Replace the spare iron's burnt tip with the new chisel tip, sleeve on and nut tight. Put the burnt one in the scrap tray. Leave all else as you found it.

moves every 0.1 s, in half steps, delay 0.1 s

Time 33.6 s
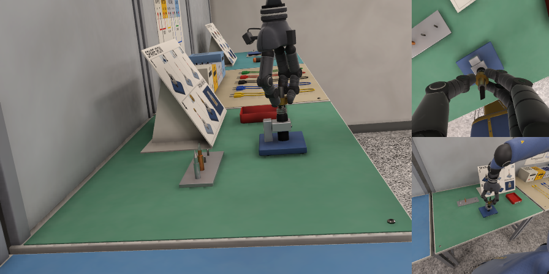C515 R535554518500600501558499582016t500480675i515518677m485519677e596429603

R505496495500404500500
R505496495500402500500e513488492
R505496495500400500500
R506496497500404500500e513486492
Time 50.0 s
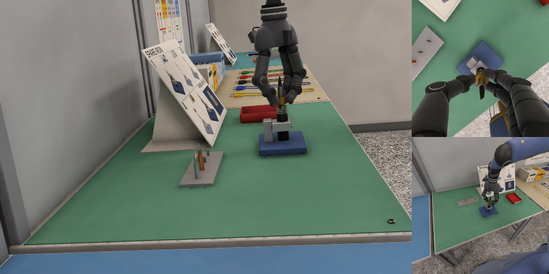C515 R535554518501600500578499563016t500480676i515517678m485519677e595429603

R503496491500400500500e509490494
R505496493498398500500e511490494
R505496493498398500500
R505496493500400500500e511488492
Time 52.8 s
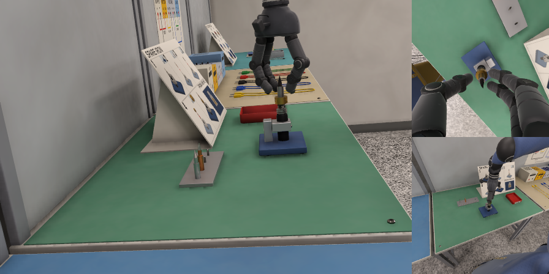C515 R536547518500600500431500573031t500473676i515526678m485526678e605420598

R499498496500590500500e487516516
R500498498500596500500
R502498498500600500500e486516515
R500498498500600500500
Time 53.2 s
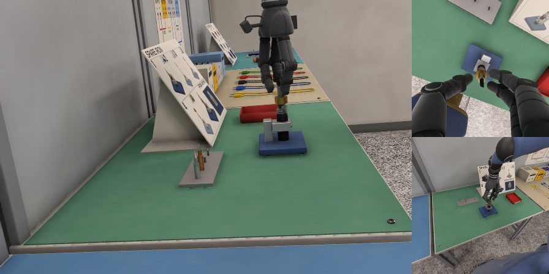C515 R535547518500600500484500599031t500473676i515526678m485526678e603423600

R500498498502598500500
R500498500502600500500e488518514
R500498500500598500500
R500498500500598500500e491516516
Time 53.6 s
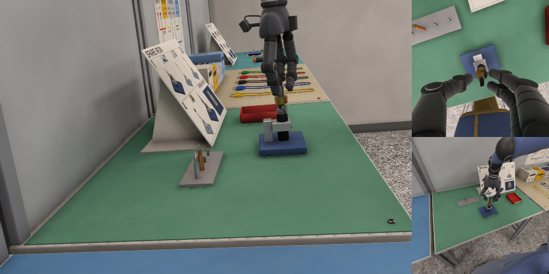C515 R535547518500600500555500583031t500473676i515526678m485526678e600426603

R500498500500600500500
R502498498502600500500e490514512
R502500500502600500500
R502498500502600500500e490516514
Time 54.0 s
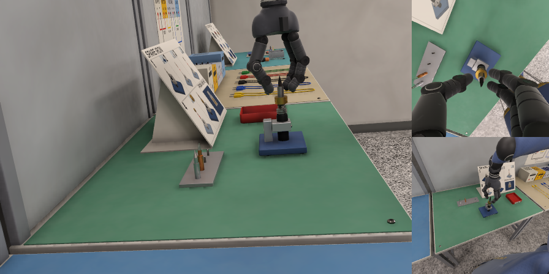C515 R535547518500600500597500525031t500473676i515526678m485526678e598429606

R502498500500600500500
R502498502500598500500e492514514
R502498502500598500500
R504498499502598500500
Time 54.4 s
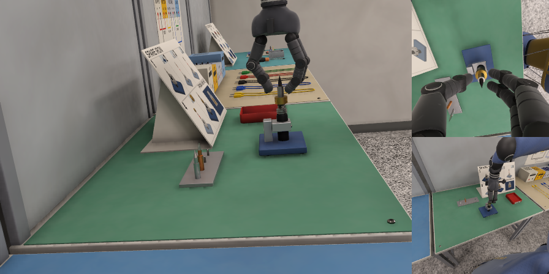C515 R535547519500600500589500453031t500473676i515526678m485526678e596433608

R504500499502600500500e490516510
R504498497500600500500
R504498497500596500500e494514511
R504498499500586500500
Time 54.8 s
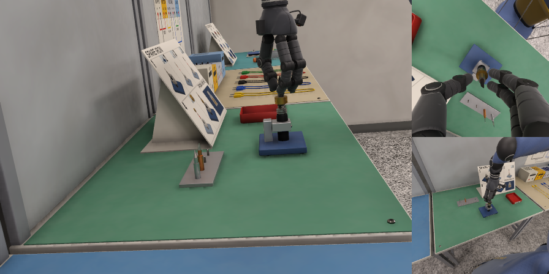C515 R536547519500600500535500406031t500473676i515526678m485526678e594436611

R504498497500566500500
R502498498500536500500
hold
R502498498
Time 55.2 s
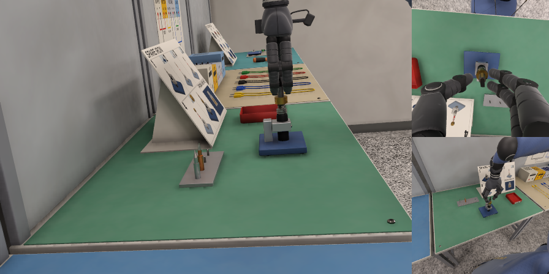C515 R536547519500600500488500401031t500473676i515526678m485526678e593438612

hold
Rt500504500i500496500m500495500
hold
Ri500496500
Rt500504500i500496500m500495500
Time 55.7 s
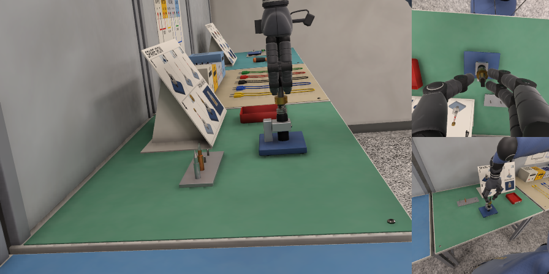C515 R536547519500600500488500401024t500476676i515523678m485522678e593438612

Ri500496500m500495500
Rt500504500i500496500
Rt500504500i500496500m500495500
Ri500496500m500495500
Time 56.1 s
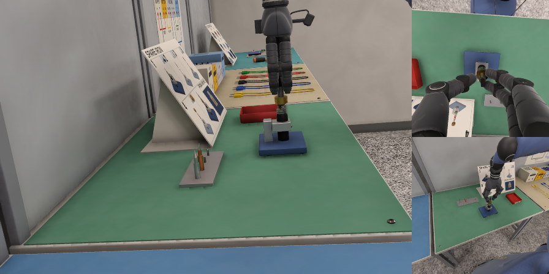C515 R536547519500600500488500401016t500480676i515519678m485517678e593438612

Rt500504500i500496500m500495500
Rt500504500i500496500m500495500
Ri500496500m500495500
Rt500504500i500496500m500495500
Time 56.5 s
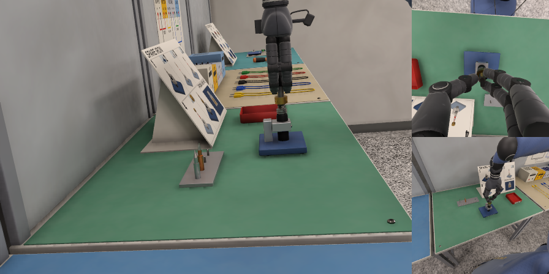C515 R536547519500600500488500401006t500485676i515514678m485512678e593438612

Rt500504501i500496501m500500499
Rt500499500i500499500m500501499
Rt500501499i500499499m500497499
hold
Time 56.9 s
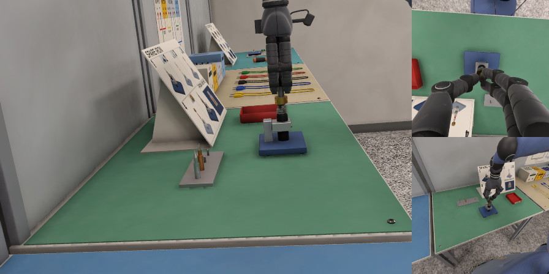C515 R536547520500600500488500401004t500486677i515512679m485511678e593438612

Rt500503499i500498499m500495499
hold
R502494498m500497499
R502486498
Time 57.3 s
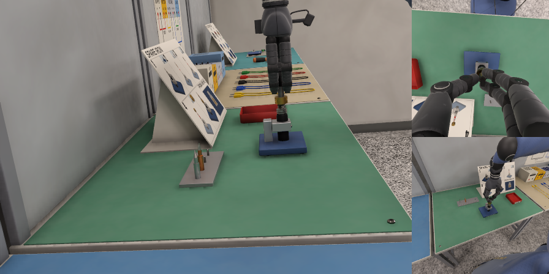C515 R536547519500600500488500401002t500486676i515512678m485509678e593438612

R502476498
R502472498e515484495
R502466498e517482495
R503458495e517484495
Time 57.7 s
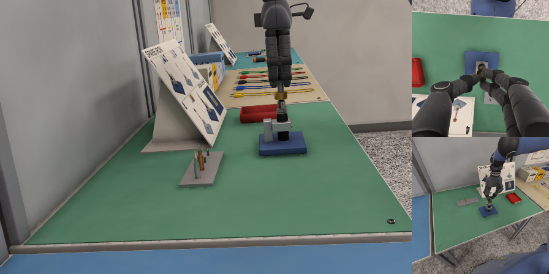C515 R536542520500600500488500401002t500486676i515512678m485509678e595436611

R501454496e525480492
R502450498e539462481
R502452498e543458478
R503456495e532468484
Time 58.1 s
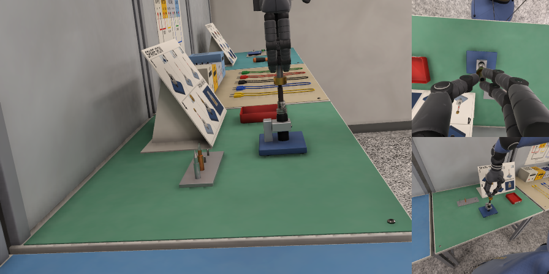C515 R536533520500600500488500401002t500486676i515512678m485509678e601430609

R502466498e519484491
R500480498e508496497
hold
hold
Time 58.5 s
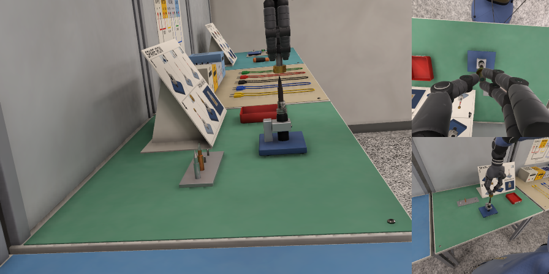C515 R536527520500600500488500401002t500486676i515512678m485509678e606425606

hold
hold
R496496476
R488498451
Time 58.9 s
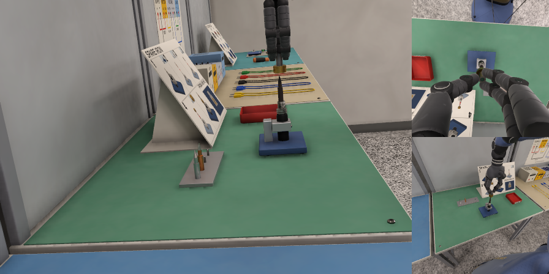C515 R536527519500600500488500401002t500486676i515512678m485509678e606425606

R480516430
R476534419e436508448
R478552419e430514449
R480562420e427524452
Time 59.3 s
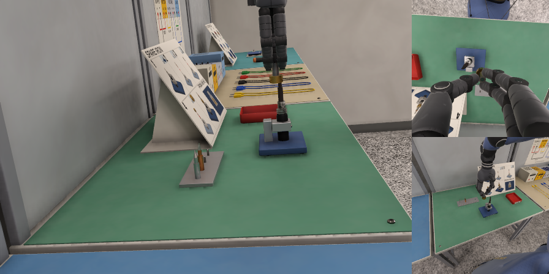C515 R531532505500600501488501401002t500486676i515512678m485509678e596425597

R481568426498500500500e426532456
R480570430e428536457
R480574432e428538457
R483578434e429542455
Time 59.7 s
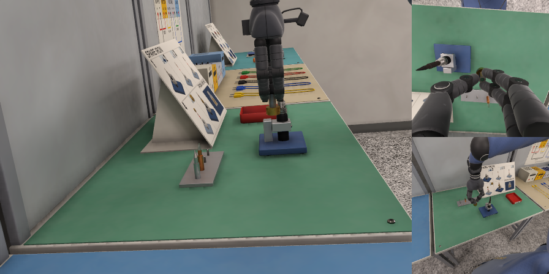C515 R527548489501600501488501401002t500486676i515512678m485509678e580430585

R485578438e432544457
R486578442498500500500e436546460
R488568453e448540468
R492556467e460536478
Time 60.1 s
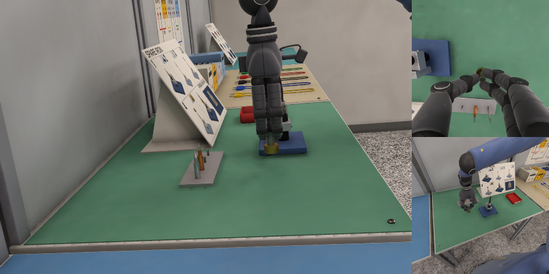C515 R523565477501600500488500401002t500486676i515512678m485509678e565438574

R497540484e473528494
R501530494e482522501
R500522498e487516504
R500522498e487516504
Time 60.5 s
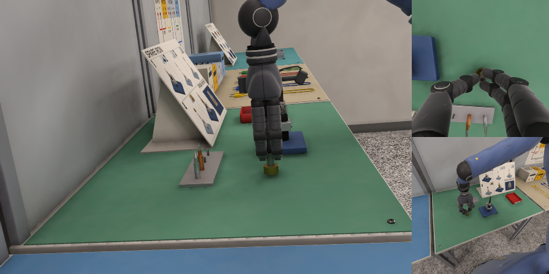C515 R522573474501600500488500401002t500486676i515512678m485509678e559444570

R500512498e493510505
Re499504504
R502498498
hold
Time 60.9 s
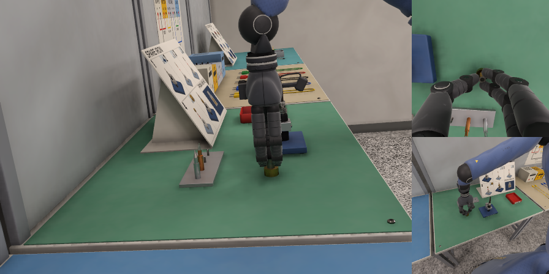C515 R522576474501600500488500401002t500486676i515512678m485509678e558446570

hold
hold
Rt500501499i500499499m500499499
Rt500498500i500503500m500504500
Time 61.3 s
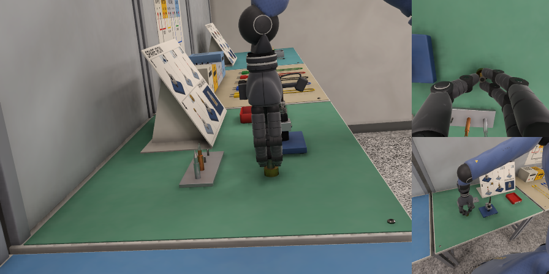C515 R522576474500600500488500401002t500486676i515512678m485509678e558446570

Rt500494500i500507500m500509500
Rt500493501i500508501m500511501
Rt500494500m500509500
Rt500497500
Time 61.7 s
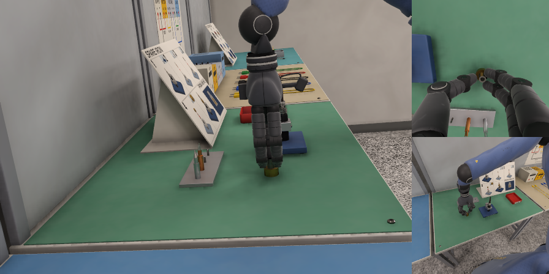C515 R522576474500600500488500401015t500480677i515518678m485517678e558446570

Ri500501500m500501500
hold
R502486498
R502466498
R503446506498500500500
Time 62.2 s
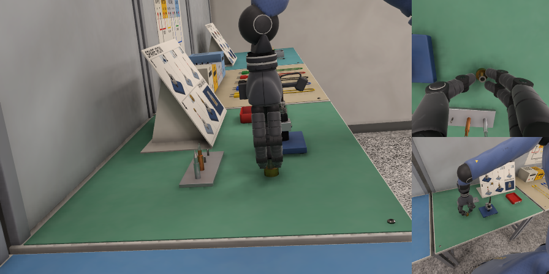C515 R522575474501600500488500401019t500479677i515520678m485520678e558445570

R510436521e537470536
R515428538496500501500e549466550
R517420550496500501500e560466565
R518420558496500501500e563472572
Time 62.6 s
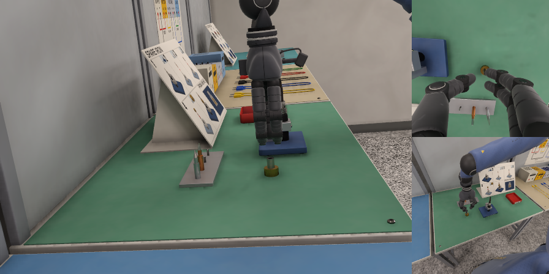C515 R523562478500600498488498401019t500479677i515520678m485520678e566439577

R519422562496500501500e567476572
R519424564496500499500e569478571
R521428565496500499500e569482569
R524432569e571486571
